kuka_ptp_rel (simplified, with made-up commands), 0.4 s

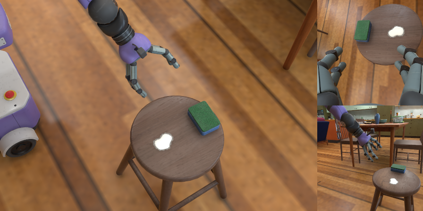R joints 40 39 -14 103 -118 -1 -111, 454 -520 596, 31 -55 -77, -95 -12 -30, 109, tips 18 -63 147, 18 62 147, -18 62 147, -18 -63 147. Torso joints 203. Camera 101 -1059 1504, 29 43 -86, 85 -53 2

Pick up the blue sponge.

PTP_REL {A1 -11.31, A2 19.76, A3 -26.42, A4 -28.54, A5 -11.94, A6 -26.56, A7 23.51}
GRIP(109.6)
